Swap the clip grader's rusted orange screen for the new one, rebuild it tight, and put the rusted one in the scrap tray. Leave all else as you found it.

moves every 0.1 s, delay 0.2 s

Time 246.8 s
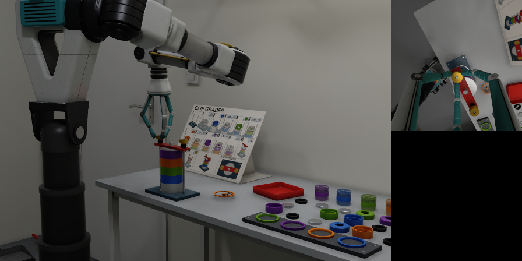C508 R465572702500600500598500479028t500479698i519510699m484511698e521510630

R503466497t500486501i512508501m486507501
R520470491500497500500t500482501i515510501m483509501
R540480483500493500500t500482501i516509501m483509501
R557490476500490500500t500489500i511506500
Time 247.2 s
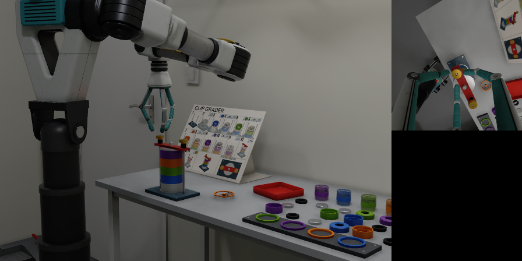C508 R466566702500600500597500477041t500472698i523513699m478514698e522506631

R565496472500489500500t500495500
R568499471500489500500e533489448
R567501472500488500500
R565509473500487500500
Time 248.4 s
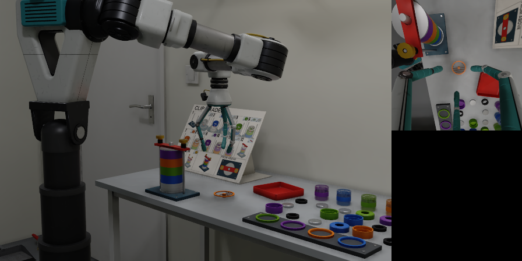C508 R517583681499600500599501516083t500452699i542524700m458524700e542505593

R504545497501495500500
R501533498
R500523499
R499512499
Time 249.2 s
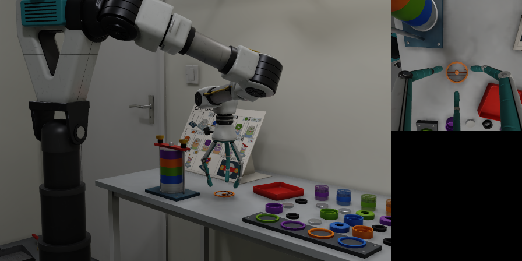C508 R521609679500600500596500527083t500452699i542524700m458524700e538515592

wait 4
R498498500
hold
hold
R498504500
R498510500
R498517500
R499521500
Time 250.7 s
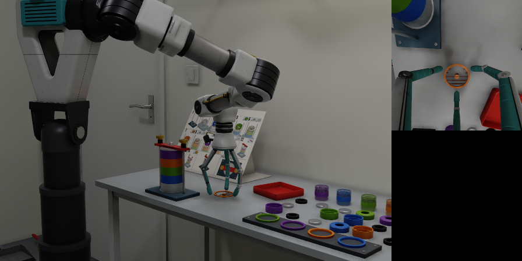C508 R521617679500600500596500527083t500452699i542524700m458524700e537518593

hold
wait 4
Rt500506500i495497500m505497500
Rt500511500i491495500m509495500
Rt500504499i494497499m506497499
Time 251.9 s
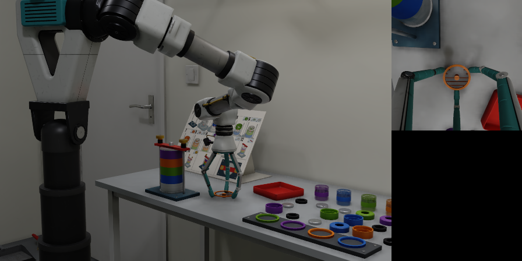C508 R521619679500600500596500527070t500459699i536520699m464521699e536519593

R499487500500500499500i492496499e504492500
R504476501m508496499
R512467503t500497501i503501501m497502501
R529463506
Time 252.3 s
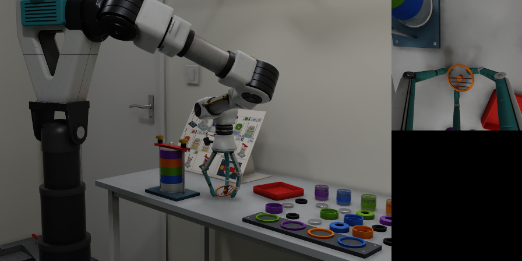C508 R521618679500600500596500527060t500464698i531518699m468518699e537518593

R536469507
R527481505
R513491502
hold
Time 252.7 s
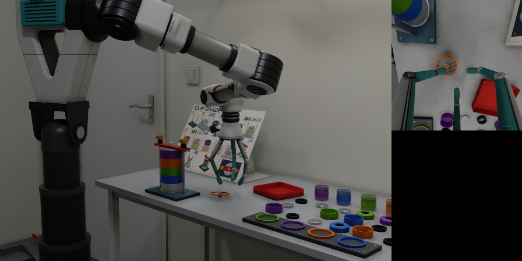C508 R527608681501600500596499527061t500463699i532518699m468519699e539512592

R499498499
hold
hold
hold
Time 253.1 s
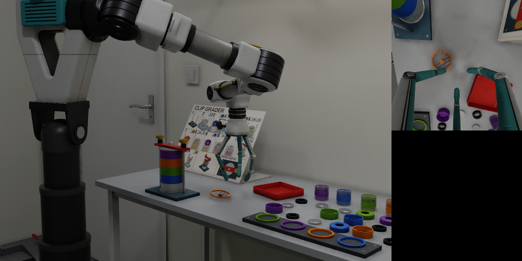C508 R532605682500600500596500527062t500463699i532518700m468519699e540511592

hold
R499498500
hold
hold
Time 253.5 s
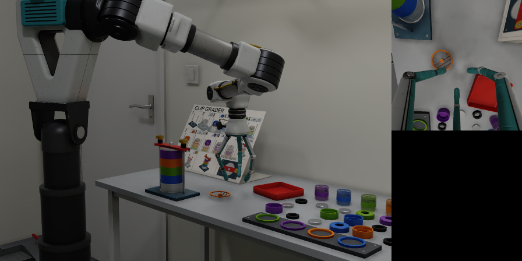C508 R532605682500600500596500527062t500463699i532518700m468519699e540511592

hold
R498499500500499500500i499500500
R496499499500492500500t500506500i495497500m505497500
R493499499500482500500t500511500i490494500m510494500
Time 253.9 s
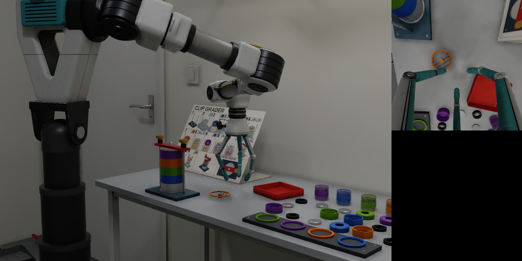C508 R533605682500600500596500527062t500463699i532518700m468519699e540511592

R488499499500467500500t500511500i489494500m510494500
R484498499500454500500t500511500i489494500m510494500
R481498499500446500500i495497500m505497500
R480498499500442500500t500505499i494496498m506496498e502493504
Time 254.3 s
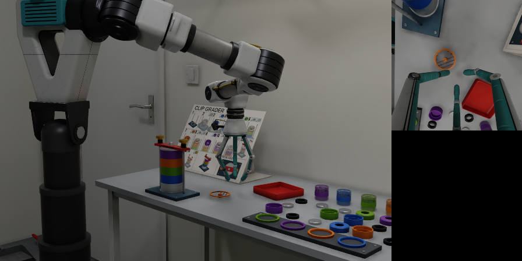C508 R530605682500600500586500550039t500474699i522512700m477513699e540511592

R481499499500440500500t500501500i498499500m501499500e502492505
R481499499500439500500t500504500i497498500m503498500e502492505
R482499499500439500500t500503501m502499501e501494505
R482499499499440500500t500501500i497499500m502499500e501493505
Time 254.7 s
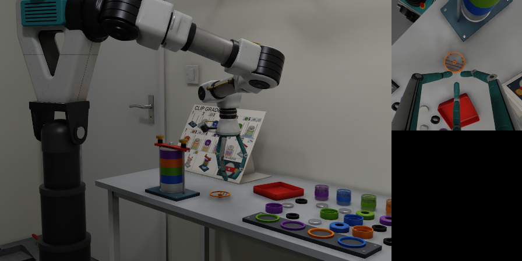C508 R524605681500600500535500594026t500480699i516509699m483510699e540509594

R483499500499440500500t500507498i489494497m511494497
R483499500499440500500t500502499i498499499m503499499
R480500499500439500500t500507498i493496497m508496497
R477501499500439500500t500497502i506504502m495503502
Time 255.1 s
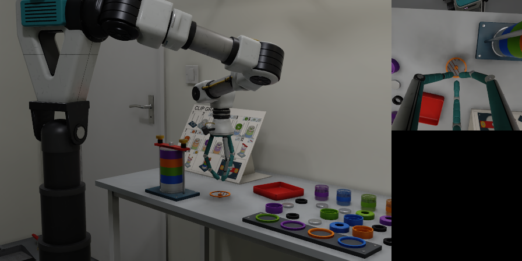C508 R518605681500600500465500594011t500486698i508505698m490506698e541507596

R477504499500440500500
R480508499500445500500e498497509
R486513499500462500500
R492515499500480500500i501500500
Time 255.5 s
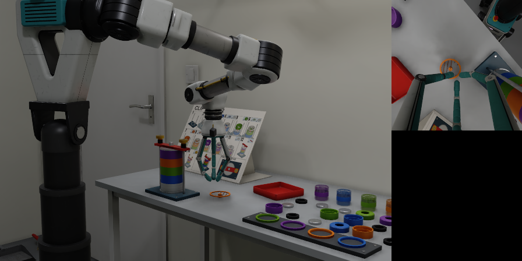C508 R511606681500600500412500547018t500485700i513508699m487508699e540506598

R496512499
hold
R498501500
hold
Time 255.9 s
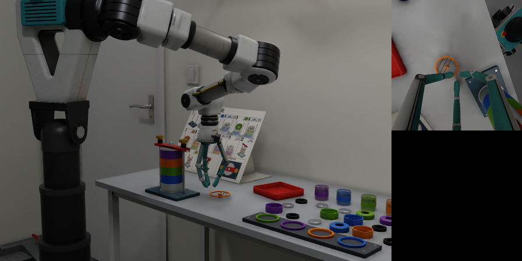C508 R509611681500600500403500523019t500484700i514508699m486508699e539507600

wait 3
R499504498
R499510497
R499515497
R499517499
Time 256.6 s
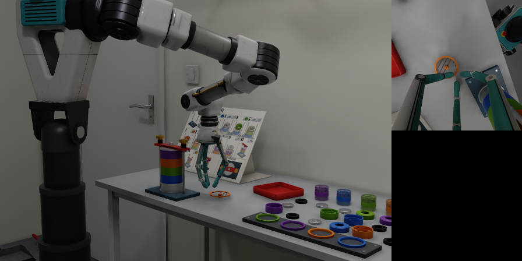C508 R509611681500600500403500524019t500484700i514508699m486508699e539507600

R499515500
R499512500500500500500
hold
hold
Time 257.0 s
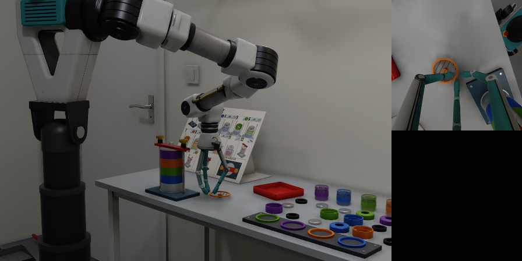C508 R509616681500600500403500524019t500484700i514508699m486508699e538510601

R498500500
hold
hold
hold
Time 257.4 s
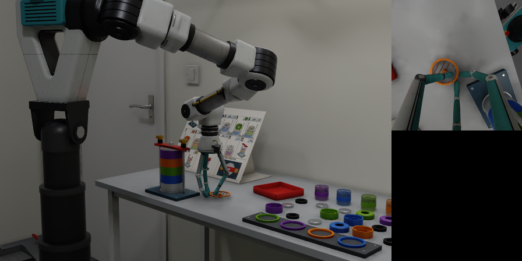C508 R509619681500600500403500524019t500484700i514508699m486508699e537511601

hold
Rt500506499i496498500m504498500
hold
Rt500505500i496498500m504497500
Rt500504500i496498500m504497500
Rt500504500i496498500m504497500
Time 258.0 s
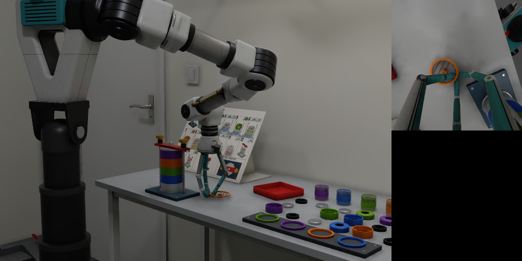C508 R509619681500600500403500524011t500490699i511506699m490506699e537511601

Rt500505500i496498500m504498500
Rt500504500i496497500m504498500
Rt500504500i496497500m504498500
Rt500501499i499499499m501499499
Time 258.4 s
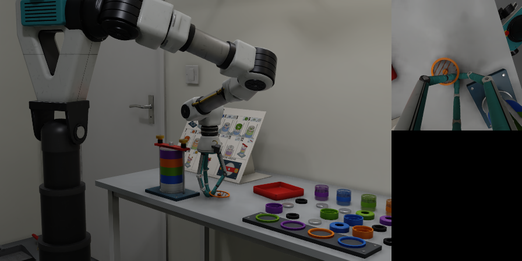C508 R509619681500600500403500524002t500494699i507504699m494504699e537511601

Rt500506498i493496497m507495497
Rt500509497i490494496m510494496
Rm510494496
hold
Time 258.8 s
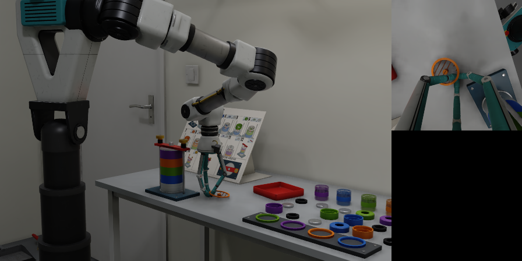C508 R509619681500600500403500524000t500495699i505503699m495503700e537511601

hold
R500492499
R501484499
R505474498
